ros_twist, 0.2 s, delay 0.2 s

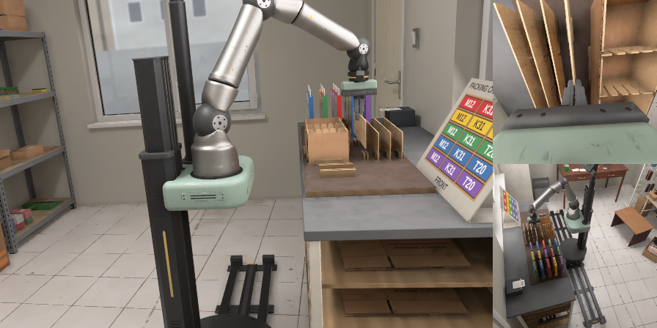R 506 214 1001, 0 0 -100, -100 0 0, 2. Base. Camera 298 -1296 1251, -12 96 -25, 99 11 -7

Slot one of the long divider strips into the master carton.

twist: {linear: {x: -0.149, y: 0.004, z: 0.115}, angular: {x: -0.06, y: 0.03, z: 0.00}}
gripper: {position: 0.000}
cmd_vel: {linear: {x: 0.000, y: 0.000}, angular: {z: 0.00}}
